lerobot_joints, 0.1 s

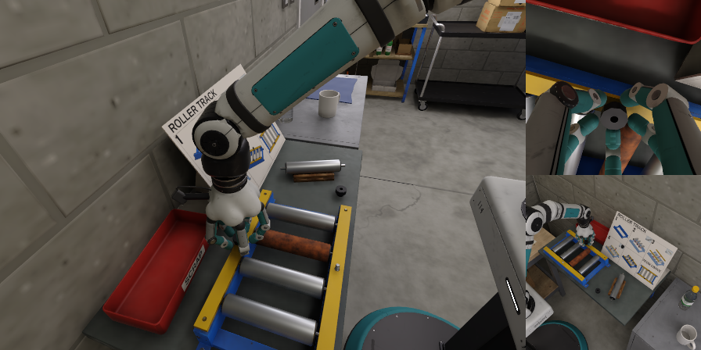R joints -12 32 97 0 51 138, 607 123 81, -1 0 -100, -59 -81 0, 35, tips 0 -26 146, 25 -8 147, 15 20 146, -15 20 147, -25 -8 147. Torso joints 730. Base. Camera 425 426 527, 29 -72 -63, -94 -34 -5
{"j1.pos": -12.5, "j2.pos": 31.9, "j3.pos": 96.8, "j4.pos": 0.3, "j5.pos": 51.5, "j6.pos": 138.5, "grip.pos": 22, "thumb_x.pos": 0.0, "thumb_y.pos": -25.8, "thumb_z.pos": 146.3, "index_x.pos": 24.6, "index_y.pos": -7.7, "index_z.pos": 146.6, "middle_x.pos": 14.7, "middle_y.pos": 20.5, "middle_z.pos": 146.3, "ring_x.pos": -15.2, "ring_y.pos": 20.2, "ring_z.pos": 147.0, "little_x.pos": -24.6, "little_y.pos": -7.6, "little_z.pos": 146.9, "t1.pos": 730.1, "forward.pos": 0.0, "left.pos": 0.0, "turn_left.pos": 0.0}

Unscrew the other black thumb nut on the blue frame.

{"j1.pos": -12.3, "j2.pos": 31.7, "j3.pos": 97.1, "j4.pos": 0.5, "j5.pos": 50.9, "j6.pos": 142.1, "grip.pos": 22, "thumb_x.pos": 0.0, "thumb_y.pos": -25.9, "thumb_z.pos": 146.3, "index_x.pos": 24.6, "index_y.pos": -8.0, "index_z.pos": 146.9, "middle_x.pos": 14.5, "middle_y.pos": 21.1, "middle_z.pos": 147.1, "ring_x.pos": -15.1, "ring_y.pos": 20.1, "ring_z.pos": 146.5, "little_x.pos": -23.9, "little_y.pos": -7.5, "little_z.pos": 146.4, "t1.pos": 730.1, "forward.pos": 0.0, "left.pos": 0.1, "turn_left.pos": 0.0}
